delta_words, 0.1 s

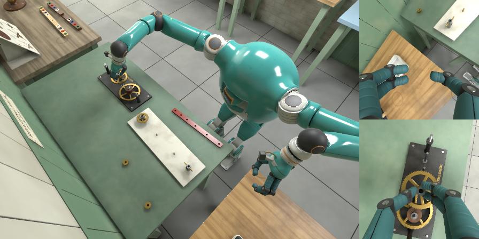R -337 840 779, -30 92 24, 53 -5 85, 7, tips 0 -11 145, 12 12 146, -12 13 147. L 255 725 179, -47 84 -26, 12 35 93, 38, tips 0 28 130, 12 -27 130, -12 -27 130. Base. Camera 956, 0 86 51, 100 0 0

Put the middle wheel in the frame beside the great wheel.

R down 4 tipaway 0 close 7t500511496i500491497m500490496 L right 0 open 1t500500500i500500500m500500500 B500500500
